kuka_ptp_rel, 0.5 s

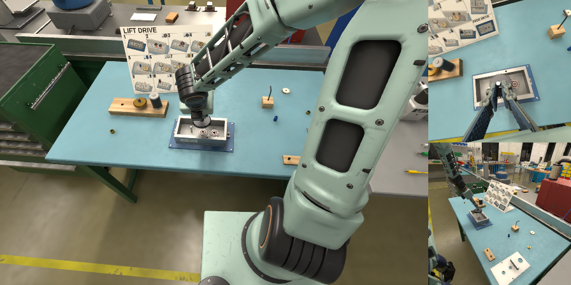R joints 16 26 57 131 -81 37 -78, 454 200 161, 47 1 -88, 2 -100 0, 11. Torso joints 430. Base. Camera -10 137 692, 54 1 -84, 3 -100 0

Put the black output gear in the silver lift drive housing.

PTP_REL {A1 -1.23, A2 5.07, A3 -6.85, A4 4.05, A5 -15.43, A6 0.21, A7 15.42}
GRIP(0.5)
